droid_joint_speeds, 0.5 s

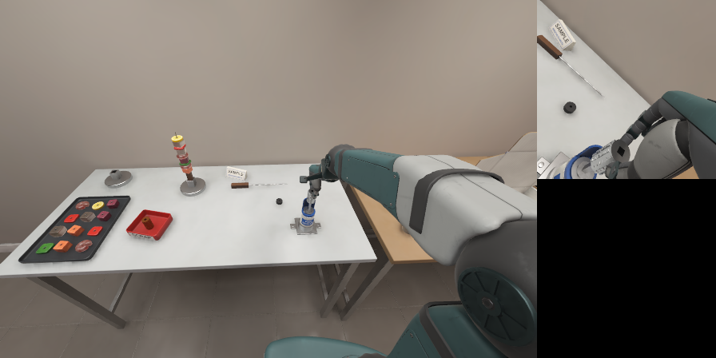R joints -9 -1 118 26 0, 530 90 1001, 0 0 -100, 99 16 0, 12, tips 14 29 125, 15 70 125, 6 44 66. Torso joints 513. Base. Camera 24 183 1474, 76 9 -65, 12 -99 0

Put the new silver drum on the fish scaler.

[0.00, 0.03, 0.03, -0.07, 0.00, 1.00, 0.000, 0.000, 0.000, 0.000, 0.000, 0.000, 0.000, 0.000, 0.000, 0.000, 0.000, 0.000, 0.000]
